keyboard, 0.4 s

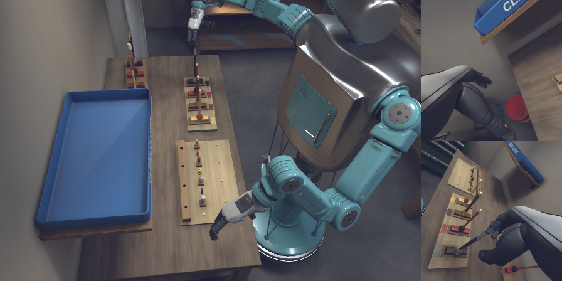R -33 861 1285, 0 100 0, -40 0 -91, 35, tips 15 22 124, 23 72 125, 6 72 125. L 92 812 380, 0 100 0, 91 0 43, 96, tips 15 12 123, 21 -106 124, 4 -106 125. Base. Camera 1104, 3 77 63, 100 -4 0

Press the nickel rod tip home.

R> d1 f9 w1
